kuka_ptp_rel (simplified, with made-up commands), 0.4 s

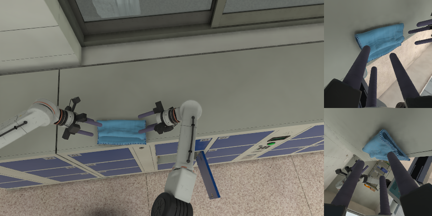R joints 132 33 13 60 56 -112 16, 687 -298 1081, -10 81 -58, 7 -57 -82, 66. L joints 113 24 83 80 -31 -77 -98, 660 -83 1100, 7 -57 -82, 10 -81 57, 56. Torso joints 654. Camera 343 -408 2153, 37 3 -93, 6 -100 0

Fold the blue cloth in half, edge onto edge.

R: PTP_REL {A1 0.69, A2 -0.35, A3 -0.87, A4 1.47, A5 -1.11, A6 1.86, A7 -1.25}
R: GRIP(58.8)
L: PTP_REL {A1 -0.56, A2 -0.52, A3 -0.30, A4 -0.37, A5 -0.47, A6 0.65, A7 -0.41}
L: GRIP(52.2)
